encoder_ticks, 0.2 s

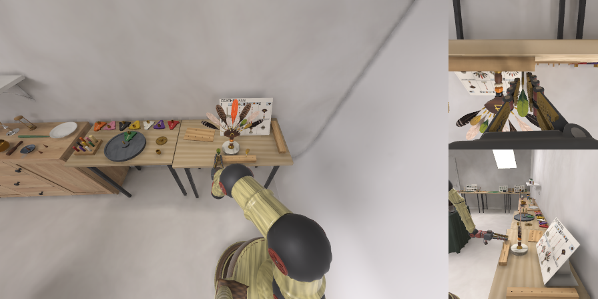R joints -41 27 75 65 31 -68 -10, 646 353 60, 97 19 -18, -20 98 -4, 16. Torso joints 254. Base. Camera 51 210 938, 61 11 -79, 17 -98 0
1585,2350,2896,2782,2406,1279,1934,16,254,0,0,2048

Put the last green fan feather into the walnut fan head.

1586,2348,2895,2783,2406,1280,1933,0,254,0,0,2048
